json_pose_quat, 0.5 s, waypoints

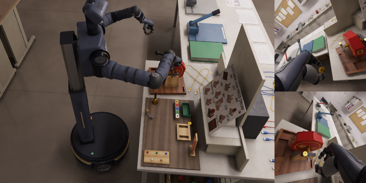R 595 -56 257, 9 -7 -99, 67 74 1, 10, tips 16 28 123, 16 63 124, 6 43 73, -10 40 65, -21 39 59. L 473 278 350, 0 0 -100, -100 -9 0, 10, tips 15 -30 124, 16 -63 125, 6 -45 62, -11 -43 56, -22 -42 51. Base. Camera 45 -1425 1535, 14 67 -73, 98 -18 2
{"right": {"position": [0.595, -0.056, 0.257], "rotation": [0.056, 0.357, 0.932, -0.014], "gripper": 0.010, "thumb": [0.016, 0.028, 0.123], "index": [0.016, 0.063, 0.124], "middle": [0.006, 0.043, 0.073], "ring": [-0.010, 0.040, 0.065], "little": [-0.021, 0.039, 0.059]}, "left": {"position": [0.473, 0.278, 0.350], "rotation": [0.000, 0.740, -0.673, 0.000], "gripper": 0.010, "thumb": [0.015, -0.030, 0.124], "index": [0.016, -0.063, 0.125], "middle": [0.006, -0.045, 0.062], "ring": [-0.011, -0.043, 0.056], "little": [-0.022, -0.042, 0.051]}, "base": [0.000, 0.000, 0.000]}

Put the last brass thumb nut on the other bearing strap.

{"right": {"position": [0.621, -0.213, 0.168], "rotation": [0.028, 0.618, 0.786, -0.014], "gripper": 0.021, "thumb": [0.015, 0.021, 0.125], "index": [0.015, 0.072, 0.125], "middle": [0.006, 0.043, 0.075], "ring": [-0.010, 0.040, 0.067], "little": [-0.021, 0.040, 0.060]}, "left": {"gripper": 0.000, "thumb": [0.016, -0.040, 0.122], "index": [0.017, -0.054, 0.123], "middle": [0.006, -0.045, 0.063], "little": [-0.021, -0.041, 0.051]}}
